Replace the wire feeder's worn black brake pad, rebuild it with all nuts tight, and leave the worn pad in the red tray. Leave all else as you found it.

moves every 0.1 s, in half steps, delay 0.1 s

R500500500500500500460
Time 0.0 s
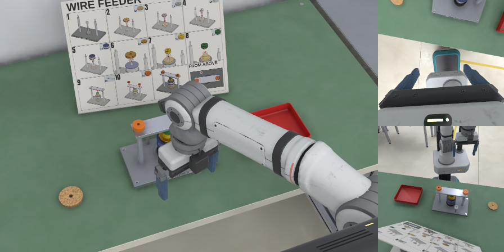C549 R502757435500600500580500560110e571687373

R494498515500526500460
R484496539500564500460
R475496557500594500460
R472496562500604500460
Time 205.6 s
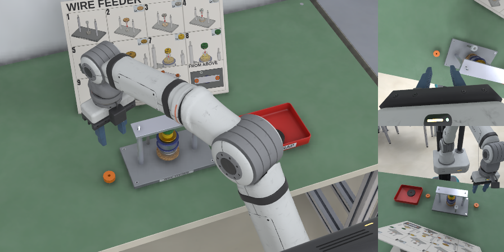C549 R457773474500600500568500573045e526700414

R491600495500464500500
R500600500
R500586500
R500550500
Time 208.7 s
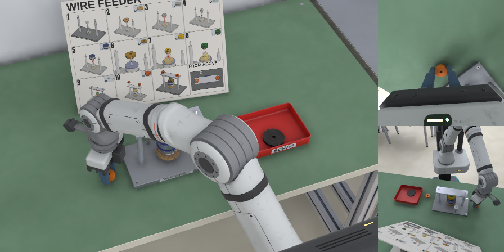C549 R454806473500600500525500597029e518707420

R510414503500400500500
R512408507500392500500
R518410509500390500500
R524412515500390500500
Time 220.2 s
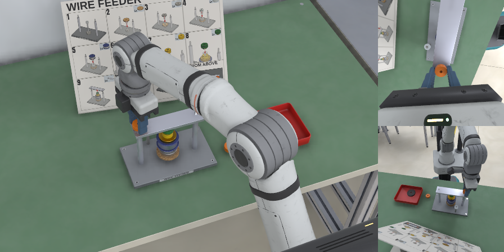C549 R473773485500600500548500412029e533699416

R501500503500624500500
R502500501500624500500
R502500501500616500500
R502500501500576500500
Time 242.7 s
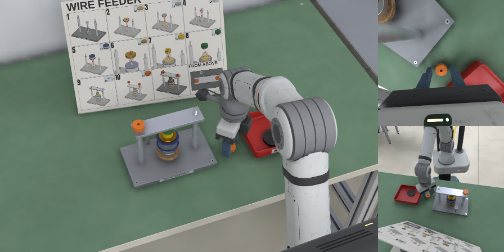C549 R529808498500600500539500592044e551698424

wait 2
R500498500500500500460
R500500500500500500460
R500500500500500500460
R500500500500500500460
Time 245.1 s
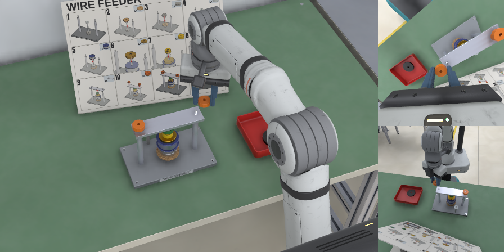C549 R509764498500600500400500502029e549694414

R488530501499462502500
R496512500500486500500
hold
hold
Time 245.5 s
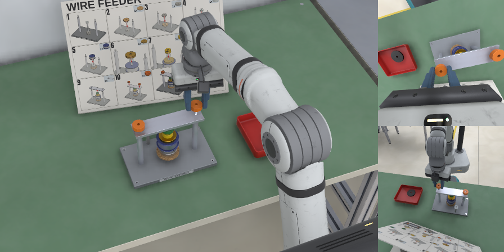C549 R506769498500600500402500478029e547695416

R502500501
R502502501
R502506501
R500508500
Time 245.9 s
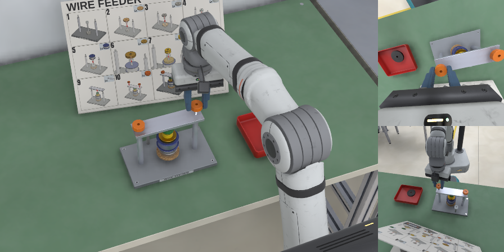C549 R507769498500600500402500478029e547695416

R500510500
R500510500
R500512500
R500512500
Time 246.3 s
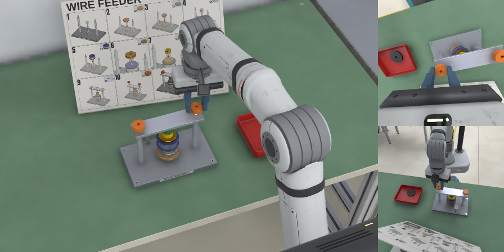C549 R506771498500600500402500478029e547695416

R500510500
hold
hold
R501504498500550500500
R501504498500600500500
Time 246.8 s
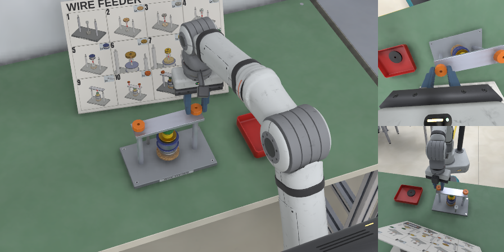C549 R506772498500600500402500478029e547695416

R501502498500624500500
R501502498500624500500
R501502498500626500500
R501502498500626500500
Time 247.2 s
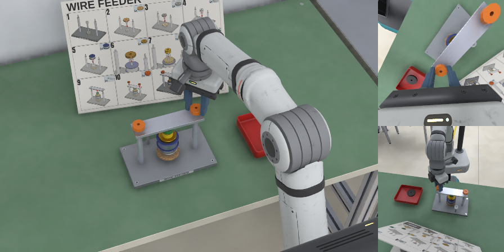C549 R506772498500600500415500553029e547695416

R501502498500626500500
R500502500500626500500
R500502500500626500500
R500502500500626500500
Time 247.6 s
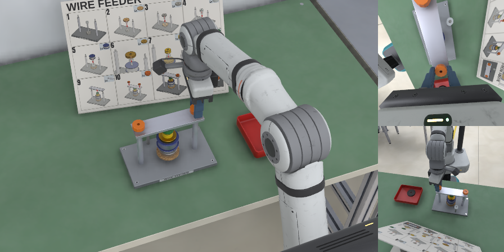C549 R507772498500600500477500597029e547695416

R500502500500626500500
R500502500500626500500
R500502500500624500500
R500504500500624500500
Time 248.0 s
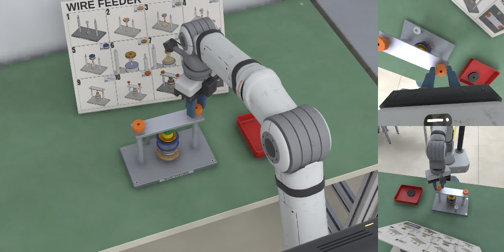C549 R507772498500600500570500571029e547695416

R499504502500626500500
R499504502500626500500
R499504502500626500500
R501504503500626500500
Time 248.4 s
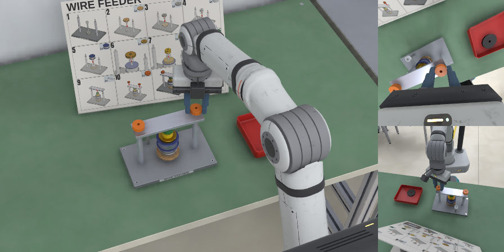C549 R506772498500600500599500490029e547695416

R502504501500626500500
R502504501500626500500
R502504501500626500500
R502504501500624500500
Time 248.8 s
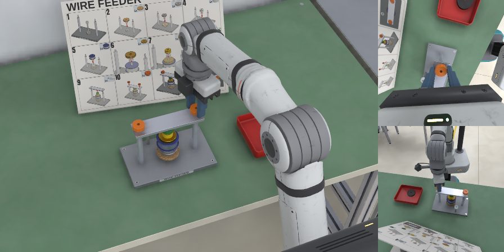C549 R506772498500600500554500416029e547695416

R502504501500624500500
R502504501500626500500
R502504501500626500500
R502504501500618500500
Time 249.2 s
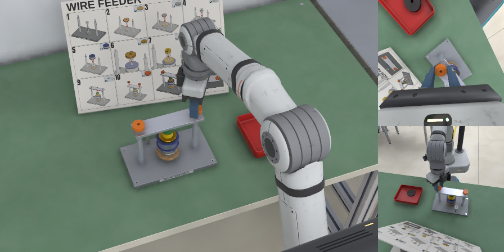C549 R506772498500600500469500405029e547695416

R503504499500576500500
R503504499500530500500
hold
hold
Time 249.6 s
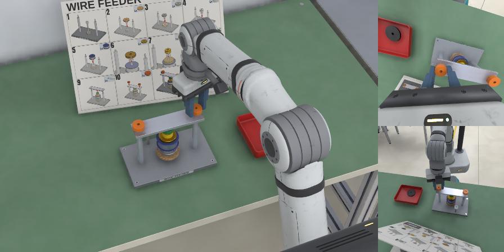C549 R506772498500600500423500436029e547695416

R503502499498450499510
R503500499500400500508
R503500499500376500500
R501500498500374500500
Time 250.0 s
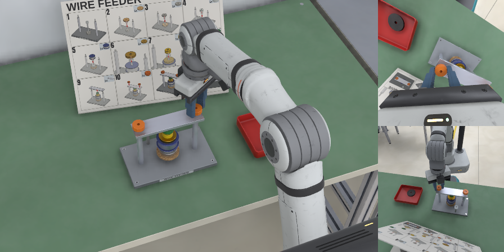C549 R506772498500600500439500421029e547695416

R498500499500376500500
R500500500500376500500
R502500501500376500500
R500500500500376500500
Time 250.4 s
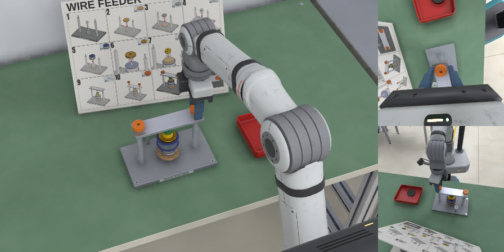C549 R506772498500600500534500406037e547695416

R500500500500376500500
R500498500500374500500
R500500500500374500500
R500500500500376500500
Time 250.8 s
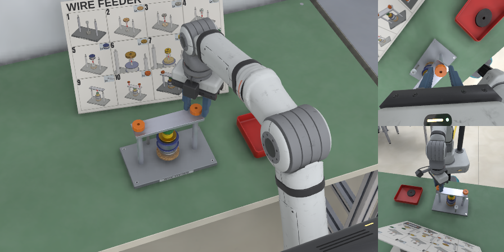C549 R507772498500600500595500468037e547695416

R500500500500376500500
R500500500500376500500
R500500500500376500500
R500500500500376500500
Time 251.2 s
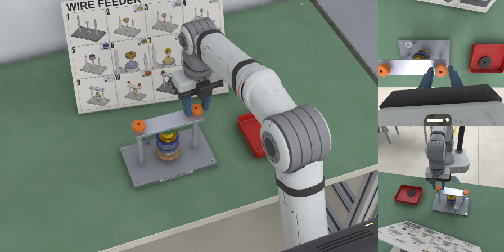C549 R506772498500600500584500554037e547695416

R500498500500376500500
R501500498500376500500
R501500498500374500500
R500500500500374500500
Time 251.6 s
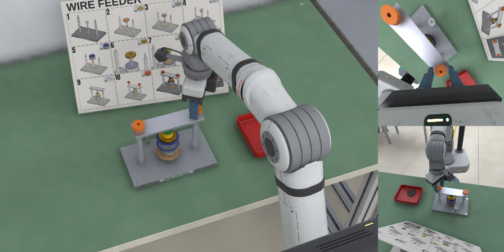C549 R507772498500600499511501599037e547695416

R500498500500376500500
R500500500502376501500
R500500500502376501500
R500500500500376500500
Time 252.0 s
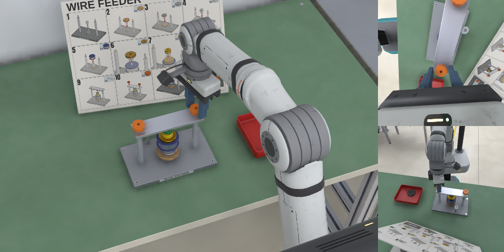C549 R507772498500600499429500571037e547695416

R500500500500376500500
R500500500500384500500
R501498498500424500500
R500498500500470500500
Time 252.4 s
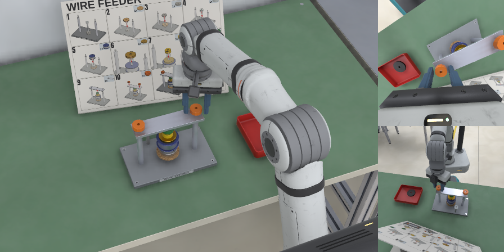C549 R507772498500600500400500491037e547695416

hold
R500500500
R500500500500508500481
R500500500500550500500
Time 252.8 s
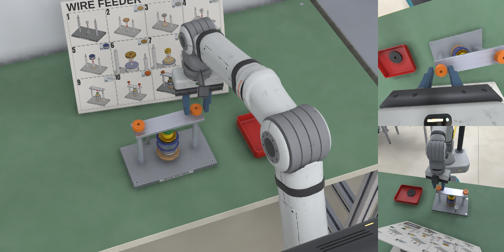C549 R507772498500600500402500478037e547695416

R500500500500596500500
R500500500500620500500
R500500500500624500500
R500500500500624500500
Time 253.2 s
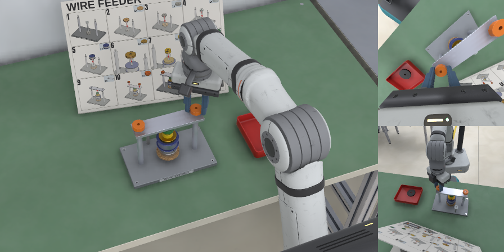C549 R506772498500600500406500533028e547695416

R500500500500624500500
R500500500500624500500
R500500500500624500500
R500500500500626500500
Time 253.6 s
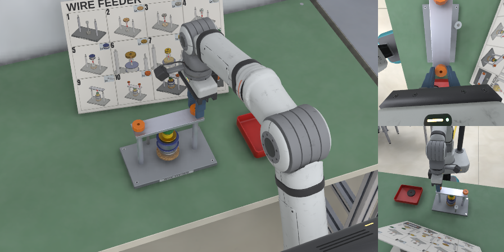C549 R506772498500600500467500594028e547695416

R500500500500626500500
R500500500500624500500
R500500500500624500500
R500500500500624500500
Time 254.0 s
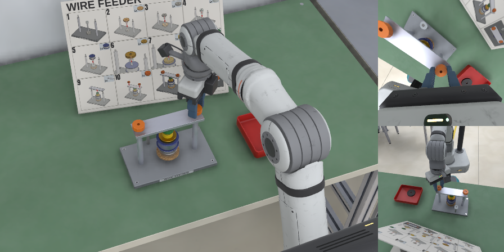C549 R506772498500600500543500590028e547695416

R500500500500626500500
R500500500500626500500
R500500500500624500500
R500500500500624500500
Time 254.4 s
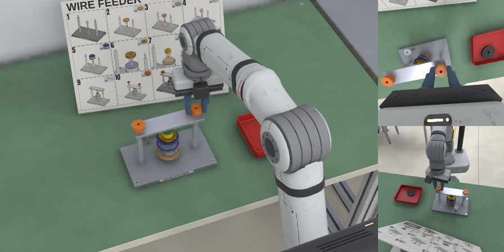C549 R506772498500600500599500512028e547695416

R500500500500624500500
R500500500500624500500
R500500500500626500500
R500500500500626500500
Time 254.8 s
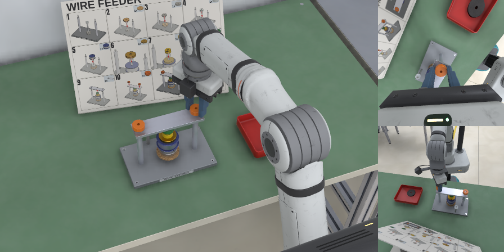C549 R506772498500600500572500430028e547695416

R500500500500624500500
R500500500500624500500
R500502500500624500500
R500502500500626500500
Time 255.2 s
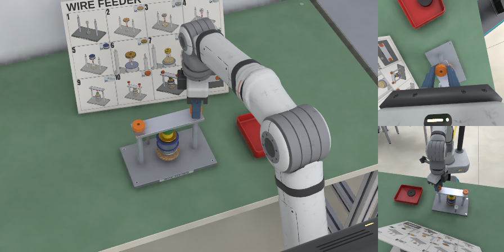C549 R506772498500600500490500400028e547695416

R500502500500618500500
R500500500500576500500
hold
hold
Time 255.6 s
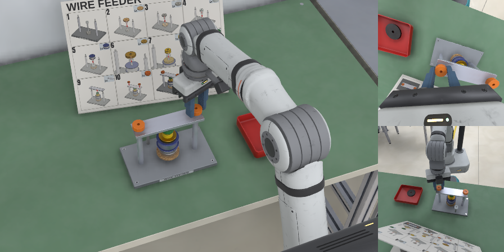C549 R506772498500600500424500435028e547695416

hold
R500500500500450500510
R500500500500400500509
R500500500500378500500
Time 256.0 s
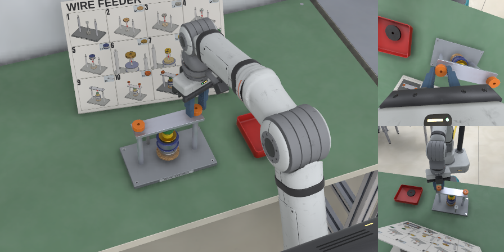C549 R506772498500600500431500427031e547695416

R500500500500376500500
R501500498500376500500
R501500498500376500500
R500498500500376500500
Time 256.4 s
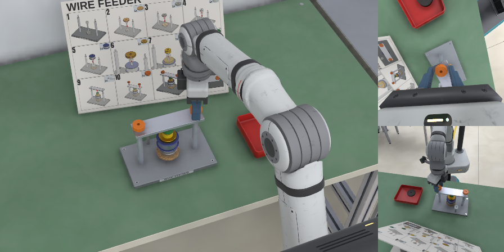C549 R506773498500600500502500400038e547695416

R500498500500374500500
R500500500500374500500
R500500500500376500500
R502500501498376499500
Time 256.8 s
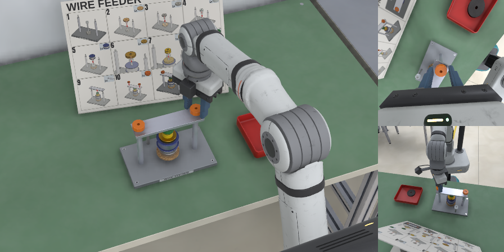C549 R506773498500600500585500448037e547695416

R502500501498376499500
R500500500500376500500
R498500499500376500500
R500498500500374500500
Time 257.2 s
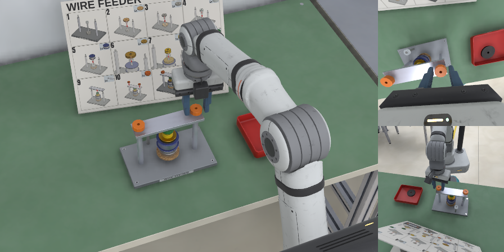C549 R507773498500600500594500534037e547695416

R500500500500374500500
R501500498500376500500
R501500498500376500500
R500498500500376500500
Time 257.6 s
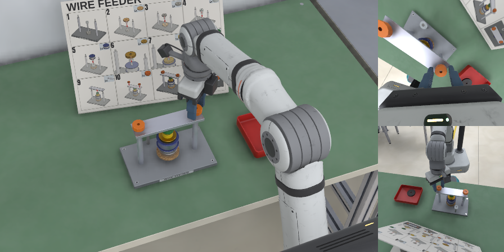C549 R506773498500600500532500595037e547695416

R500500500500376500500
R500500500500376500500
R500500500500376500500
R500498500500376500500
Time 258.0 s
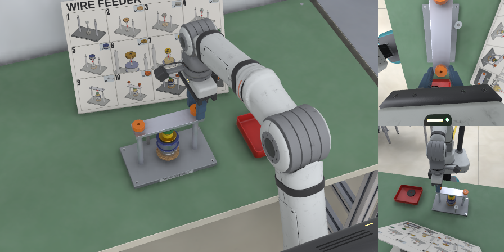C549 R506773498500600500447500585037e547695416

R500500500500374500500
R500500500500374500500
R500500500500384500500
R500500500500426500500
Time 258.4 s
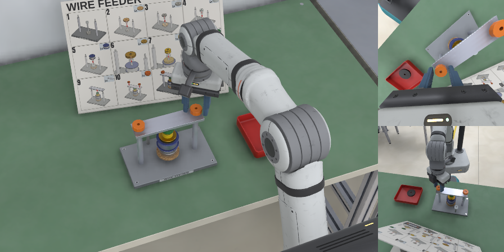C549 R506773498500600500401500511037e547695416

R500500500500470500500
hold
hold
R500498500500550500481
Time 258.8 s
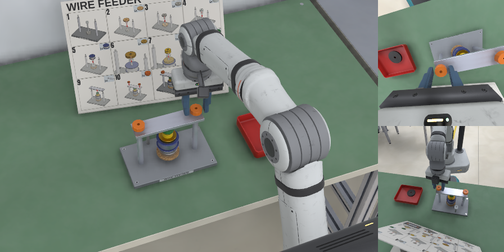C549 R506773498500600500403500478037e546695416

R500498500500600500500
R501500498500624500500
R501500498500624500500
R501500498500626500500
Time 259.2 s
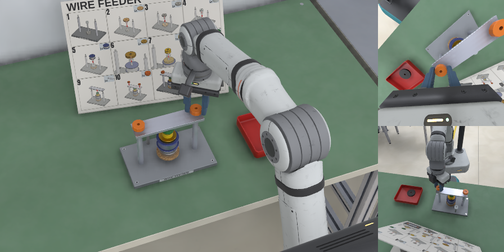C549 R506772498500600500406500533029e547695416

R500500500500626500500
R500500500500624500500
R500500500500624500500
R500500500500626500500
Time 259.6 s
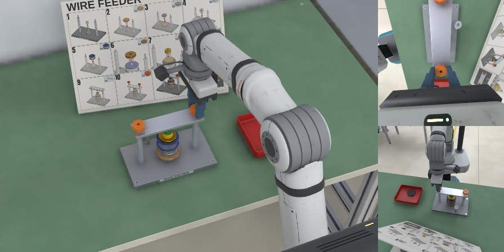C549 R507772498500600500467500594029e547695416

R500500500500626500500
R500500500500624500500
R500500500500624500500
R500500500500624500500
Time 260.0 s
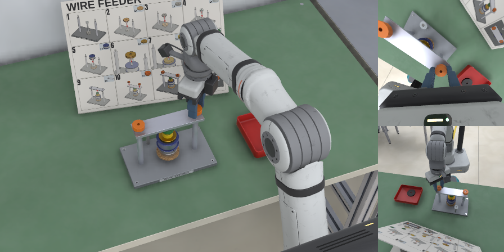C549 R506773498500600500553500585029e547695416

R500500500500624500500
R500500500500624500500
R500500500500626500500
R500500500500626500500
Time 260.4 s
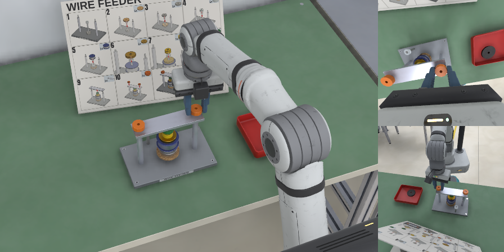C549 R506773498500600500599500512029e547695416

R502502501498624499500
R502502501498624499500
R502502501500626500500
R502502501500626500500
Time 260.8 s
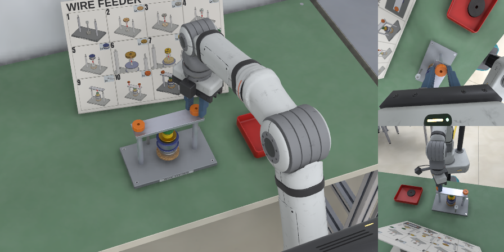C549 R506773498500600500572500430029e547695416

R502502501500624500500
R502502501500624500500
R502502501500624500500
R502502501498624499500
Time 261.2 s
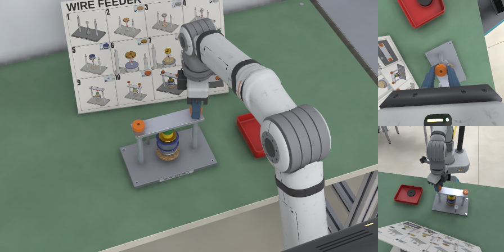C549 R506773498500600500490500400029e547695416

R503502499498616499500
R503502499500576500500
R501502498500530500500
hold
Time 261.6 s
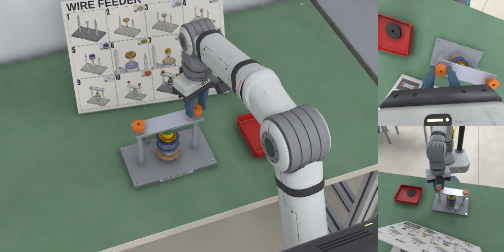C549 R506773498500600500424500435029e547695416

hold
R501500498498450499510
R501500498500400500508
R501500498500376500500
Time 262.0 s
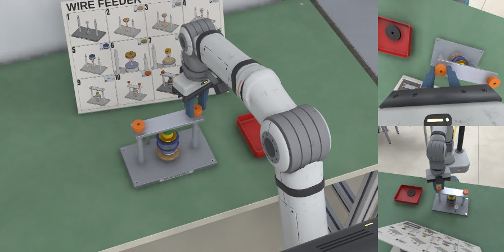C549 R506773498500600500431500428029e547695416

R500498500500376500500
R499500502500376500500
R500500500500376500500
R503500499500374500500
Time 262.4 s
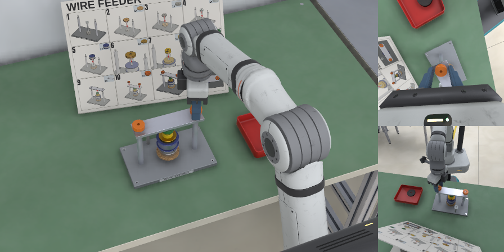C549 R506773498500600500512500401037e547695416

R500500500500374500500
R500500500498376499500
R500500500500376500500
R500500500500376500500
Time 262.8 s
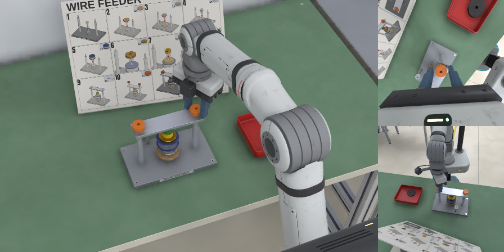C549 R506773498500600500585500448037e547695416

R500498500500376500500
R500498500500376500500
R500500500500374500500
R501500498500374500500
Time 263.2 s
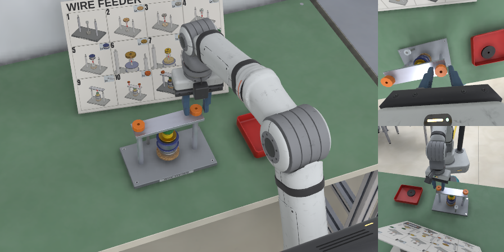C549 R506773498500600500594500533037e547695416

R500500500500376500500
R500500500500376500500
R500500500500376500500
R500500500500376500500
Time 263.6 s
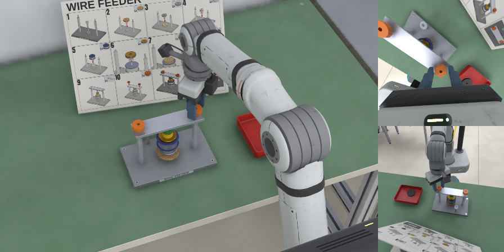C549 R506773498500600500543500590037e547695416

R500500500500376500500
R500500500500376500500
R500500500500374500500
R500498500500374500500
